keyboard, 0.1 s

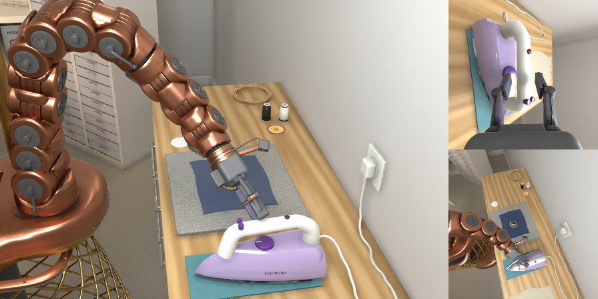R 78 687 807, 53 60 -60, 10 -74 -66, 46. Camera 838, 0 55 84, 100 -1 0

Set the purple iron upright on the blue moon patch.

> d4 f5 s4
